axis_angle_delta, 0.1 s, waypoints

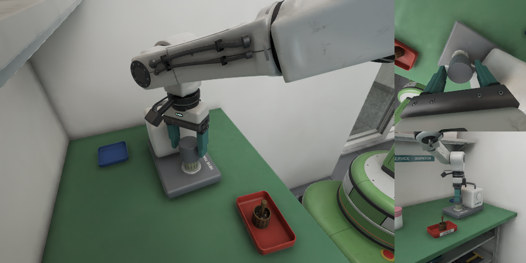R 795 -98 109, 0 0 -100, 69 -73 0, 67. Base. Camera 885 316 466, -21 -77 -60, -95 30 -5

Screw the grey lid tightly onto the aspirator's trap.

position: 0.0 0.0 3.7; rotation: 0.81 -0.56 0.18 0.3
base: 0.0 0.0 0.0
